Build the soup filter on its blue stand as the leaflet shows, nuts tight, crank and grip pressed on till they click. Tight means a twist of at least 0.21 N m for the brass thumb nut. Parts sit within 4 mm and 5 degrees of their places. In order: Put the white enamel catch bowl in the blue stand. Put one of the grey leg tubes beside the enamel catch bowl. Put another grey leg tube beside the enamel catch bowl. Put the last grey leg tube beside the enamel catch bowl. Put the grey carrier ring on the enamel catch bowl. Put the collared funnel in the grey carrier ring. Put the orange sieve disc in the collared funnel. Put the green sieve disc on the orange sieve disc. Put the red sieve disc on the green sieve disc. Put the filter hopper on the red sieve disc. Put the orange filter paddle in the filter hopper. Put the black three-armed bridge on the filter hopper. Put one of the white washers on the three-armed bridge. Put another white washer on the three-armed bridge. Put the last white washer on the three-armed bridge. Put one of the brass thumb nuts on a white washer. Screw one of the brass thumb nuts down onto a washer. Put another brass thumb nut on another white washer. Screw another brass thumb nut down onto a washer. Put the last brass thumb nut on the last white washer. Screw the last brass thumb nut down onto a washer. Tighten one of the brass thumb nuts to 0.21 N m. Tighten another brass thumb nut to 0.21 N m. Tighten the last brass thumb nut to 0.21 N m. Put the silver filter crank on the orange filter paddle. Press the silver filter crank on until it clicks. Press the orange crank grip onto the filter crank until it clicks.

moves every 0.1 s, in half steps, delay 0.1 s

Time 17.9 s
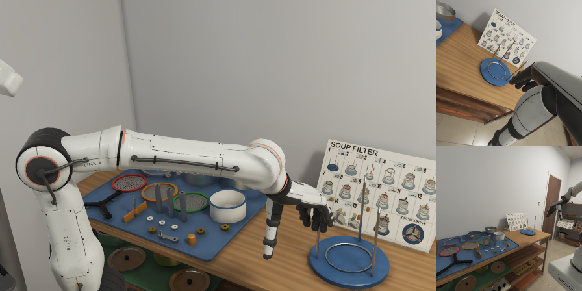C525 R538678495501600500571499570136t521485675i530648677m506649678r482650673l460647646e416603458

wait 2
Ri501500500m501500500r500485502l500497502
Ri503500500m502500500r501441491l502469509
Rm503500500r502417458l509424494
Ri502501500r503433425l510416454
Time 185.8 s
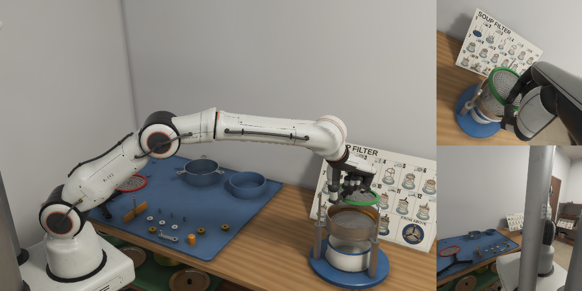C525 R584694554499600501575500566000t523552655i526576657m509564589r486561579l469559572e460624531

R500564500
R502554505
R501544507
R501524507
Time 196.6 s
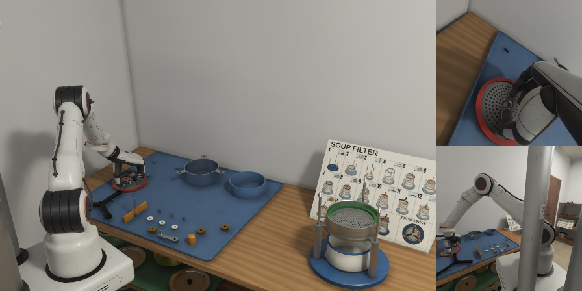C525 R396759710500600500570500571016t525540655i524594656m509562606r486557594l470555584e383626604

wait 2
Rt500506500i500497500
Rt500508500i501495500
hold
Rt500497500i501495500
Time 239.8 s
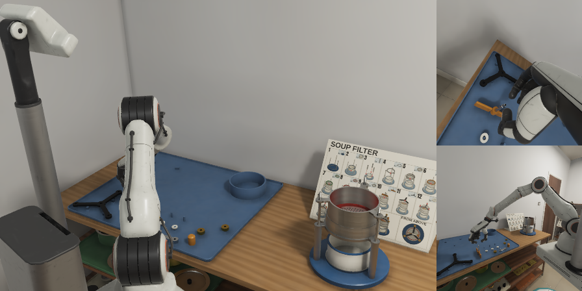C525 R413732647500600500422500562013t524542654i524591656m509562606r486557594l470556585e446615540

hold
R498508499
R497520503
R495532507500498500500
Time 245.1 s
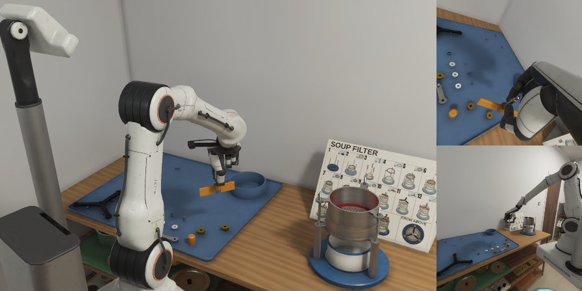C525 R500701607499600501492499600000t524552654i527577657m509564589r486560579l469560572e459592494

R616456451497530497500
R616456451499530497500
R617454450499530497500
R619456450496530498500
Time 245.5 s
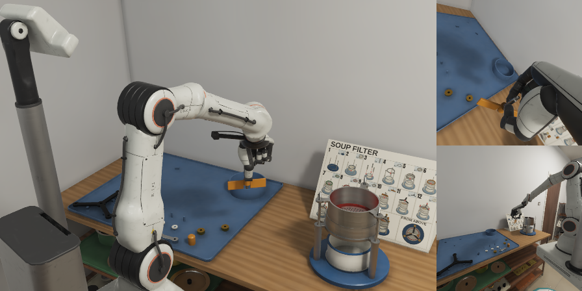C525 R521693598499600501512499599000t524552654i527577657m509564589r486560579l469560572e460591491

R618456452496530498500
R618456452497530497500
R607458456499532497500
R587466463499534497500t503510496i502490494
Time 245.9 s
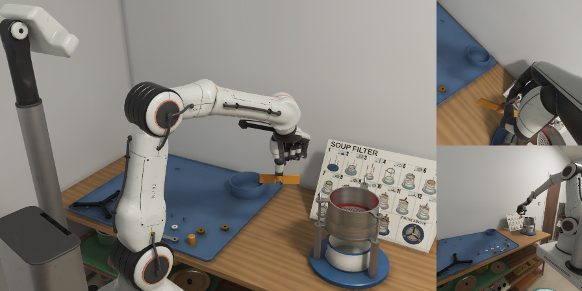C525 R549683587499600501537499593000t524552654i527577657m509564589r486560579l469560572e464592490

R585476462499532497500
R599480457499524497500
R611490453499516497500
R609502453499512497500
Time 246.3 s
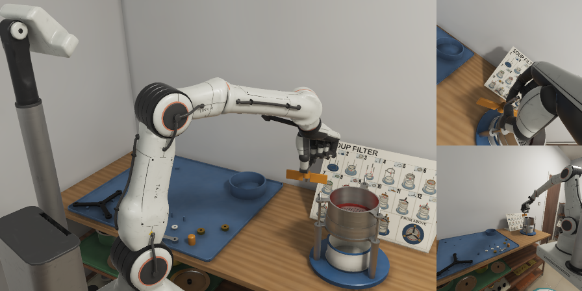C525 R567679579499600501552500585000t525552654i527577657m509564589r486560579l469560572e468593491

R597512456499510497500
R584514461499510497500
R568514468499508497500
R554512475499508497500
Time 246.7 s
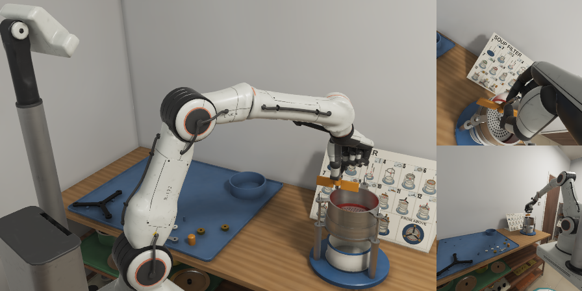C525 R588682570499600501559500581000t525552654i527577657m509564589r486560579l469560572e481597494

R541510480499506497500
R530506486499504497500
R517502492
R503498497501502498500
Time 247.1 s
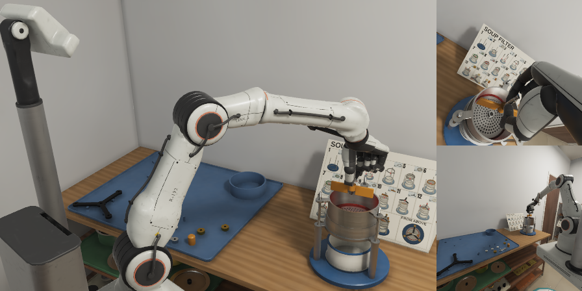C525 R596684566499600500562501579000t525552654i527577657m509564589r486560579l469560572e487600495

R498498499
hold
hold
hold
hold
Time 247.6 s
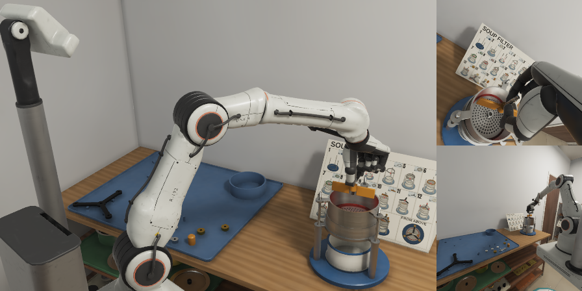C525 R596684566500600500562500578000t525552654i527577657m509564589r486560579l469560572e487600495

R496496498
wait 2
R498498499
hold
R498500499
R503514499505508498500
R507530499510516496500
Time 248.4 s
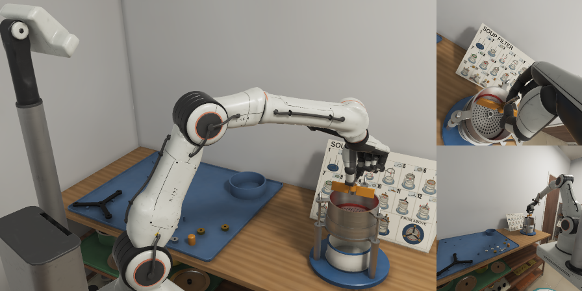C525 R596684566500600500562500578000t525552654i527577657m509564589r486560579l469560572e487600495

R505544498510514498500
R503550499507508499500
R501548498
R499538497501502498500
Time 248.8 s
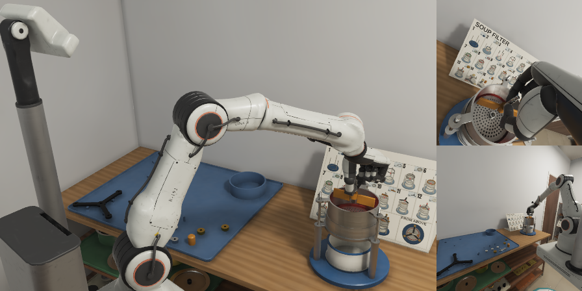C525 R598693567501600506569495572000t525552654i527577657m509564589r486560579l469560572e487600495

R496524498
R498514499
R498504499
hold
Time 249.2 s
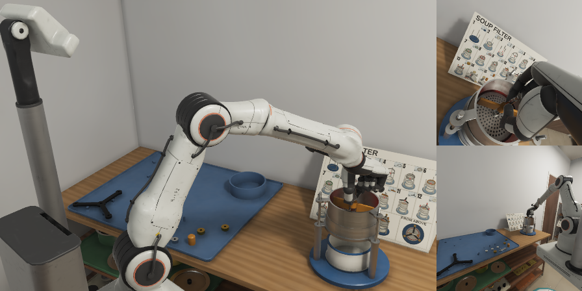C525 R598700567502600507570494572000t525552654i527577657m509564589r486560579l469560572e489601496

hold
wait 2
R497498501
R499500502501500498500
R499504502
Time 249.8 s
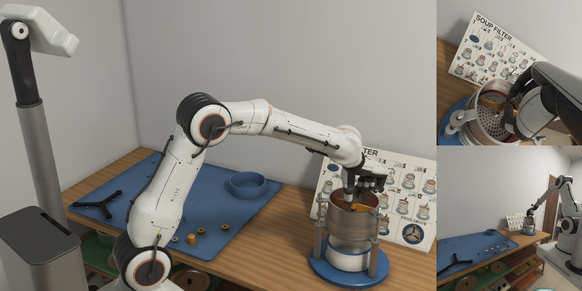C525 R598700567503600507570493572000t525552654i527577657m509564589r486560579l469560572e489601496

R498508499
R498508499
R499508497
R498506499
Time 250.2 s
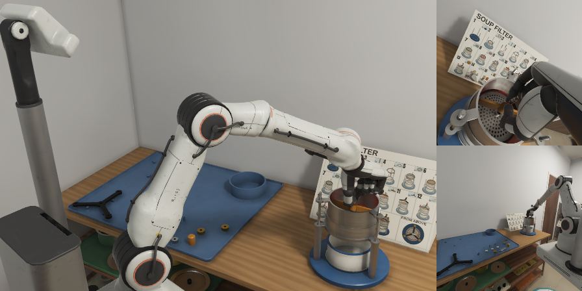C525 R598702567503600507570493572000t525552654i527577656m509564589r486560579l469560572e489601496

R498508499
R498498499
hold
hold
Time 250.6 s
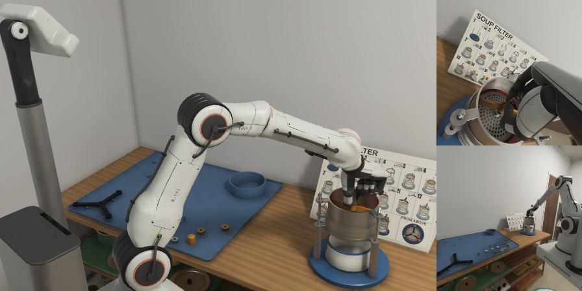C525 R598702567503600507570493572000t525552654i527577656m509564589r486560579l469560572e489601496

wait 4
R496500498
R496502498
R498504499
hold
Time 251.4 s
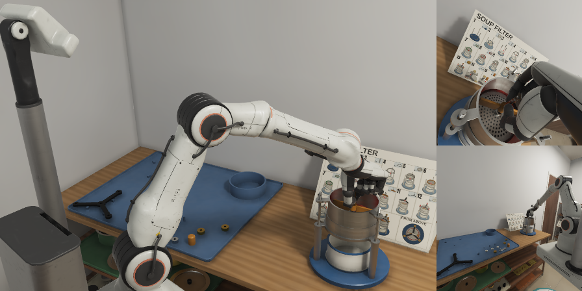C525 R598702567503600507570493571000t525552654i527577656m509564589r486560579l469560572e489601496

Rt504510497
R496502498
R498500499
hold
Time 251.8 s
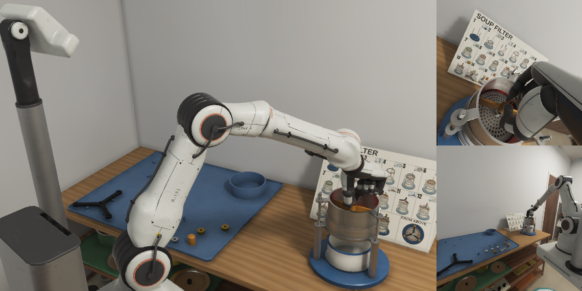C525 R598702567503600507570493571000t526552654i527577656m509564589r486560579l469560572e489601496

R499498497
R497498497
R497498497
R496496498
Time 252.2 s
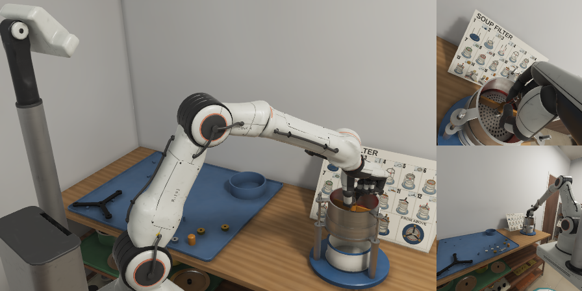C525 R598702567503600507570493572000t526552654i527577656m509564589r486560579l469560572e489601496

R496496500
R497498503
R497502501
R498504499
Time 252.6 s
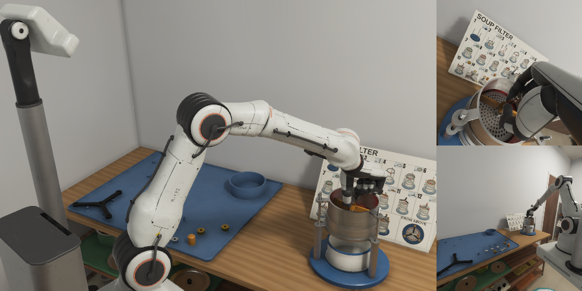C525 R598702567503600507570493572000t527552654i527577656m509564589r486560579l469560572e489601496

R499506497
hold
R496504498
R498502499
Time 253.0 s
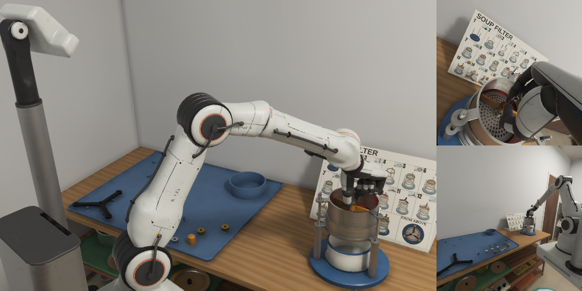C525 R598702567503600507570493571000t527552654i527577656m509564589r486560579l469560572e489601496

Rt501510496
R500500500
R500498500
R501498498
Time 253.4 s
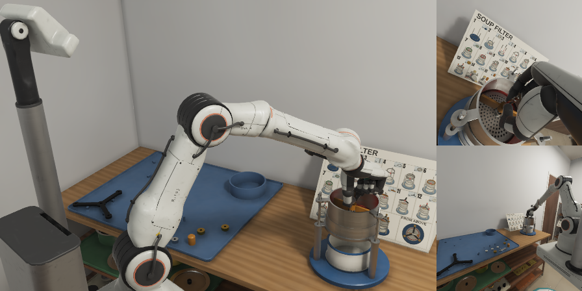C525 R598702568503600507570493572000t526552654i527577656m509564589r486560579l469560572e489601496

R501498498
R502496496
R502498496
R499500497
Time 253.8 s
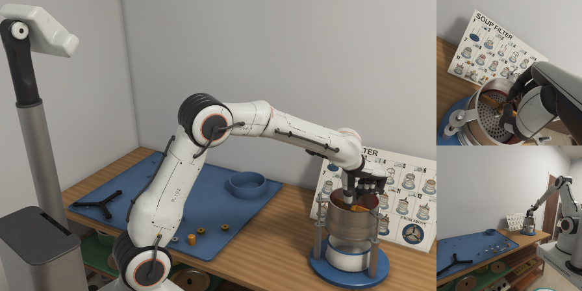C525 R599702567503600507570493572000t526552654i527577656m509564589r486560579l469560572e490601496

R496502498
R496504498
hold
R498504499
R496502498
R495500496
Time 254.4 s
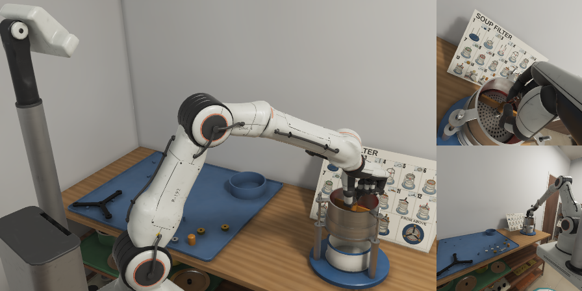C525 R599702567503600507570493571000t526552654i527577656m509564589r486560579l469560572e490601496

R496500494
hold
R494498498
R496500498
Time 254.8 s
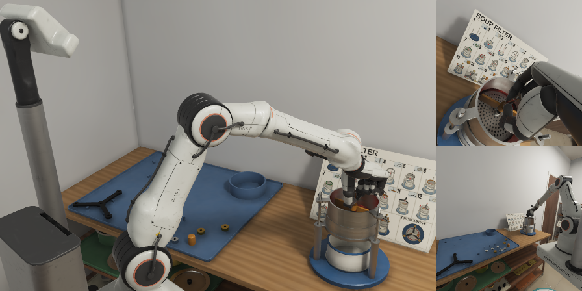C525 R598702567503600507570493571000t526552654i527577656m509564589r486561579l469560572e489601496

R498502499
hold
R496504498
R497502497
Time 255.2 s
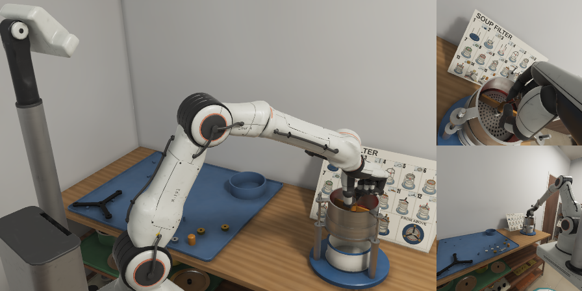C525 R598702567503600507570493571000t526552654i527577656m509564589r486560579l469560572e489601496

R496500498
R496500500
R496502500
hold
